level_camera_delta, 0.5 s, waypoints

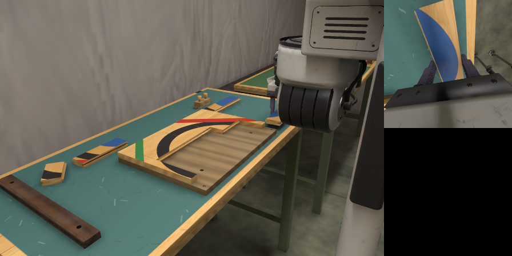R 349 452 1204, 1 100 0, 84 -1 -55, 59. Base. Camera 488, -1 39 92, 100 3 0

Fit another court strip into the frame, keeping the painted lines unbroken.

R459460468500549500490
